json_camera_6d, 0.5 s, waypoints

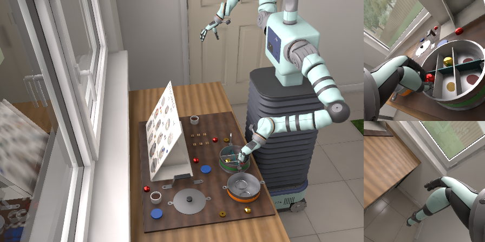R 177 -515 2141, 5 80 60, -99 12 -8, 81, tips 13 -10 103, 18 89 104, 3 90 105. L 276 188 1552, -16 83 53, 73 -26 63, 11, tips 13 -23 105, 13 -57 105, 6 -37 58. Base. Camera 1954, -4 -79 -61
{"right": {"position": [0.177, -0.515, 2.141], "rotation": [0.136, 0.594, -0.793, -0.990, 0.118, -0.081], "gripper": 0.081, "thumb": [0.013, -0.010, 0.103], "index": [0.018, 0.089, 0.104], "middle": [0.003, 0.090, 0.105]}, "left": {"position": [0.276, 0.188, 1.552], "rotation": [-0.665, -0.485, 0.567, 0.730, -0.264, 0.630], "gripper": 0.011, "thumb": [0.013, -0.023, 0.105], "index": [0.013, -0.057, 0.105], "middle": [0.006, -0.037, 0.058]}, "base": [0.000, 0.000, 0.000]}

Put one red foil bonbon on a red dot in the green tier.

{"right": {"position": [0.177, -0.515, 2.141], "rotation": [0.135, 0.594, -0.793, -0.990, 0.118, -0.081], "gripper": 0.081, "thumb": [0.013, -0.010, 0.103], "index": [0.018, 0.089, 0.104], "middle": [0.003, 0.090, 0.105]}, "left": {"position": [0.276, 0.196, 1.557], "rotation": [-0.665, -0.486, 0.568, 0.730, -0.263, 0.630], "gripper": 0.013, "thumb": [0.013, -0.022, 0.105], "index": [0.013, -0.058, 0.105], "middle": [0.005, -0.037, 0.058]}, "base": [0.000, 0.000, 0.000]}
